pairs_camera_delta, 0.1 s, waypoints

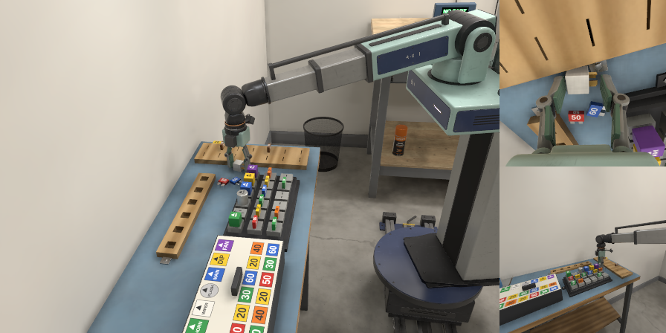R -35 -6 1381, 6 84 54, 89 19 -40, 48. Base. Camera 1588, -6 -84 -54

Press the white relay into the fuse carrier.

position x=+0 y=+5 z=+3 rotation rx=+0.3 ry=-0.3 rz=-0.1 grip=-40 | base forward=+0 left=+0 turn_left=+0.0
